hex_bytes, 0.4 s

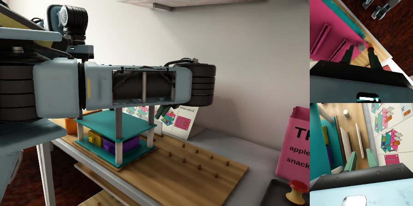R 39 307 840, -38 87 32, 63 -1 77, 30. L -274 149 747, 0 100 -3, -99 1 16, 44. Base. Camera 417, 1 29 96, 100 -5 0

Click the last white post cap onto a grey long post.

800800800800800800BA75776D67298428DE525A2C800800800
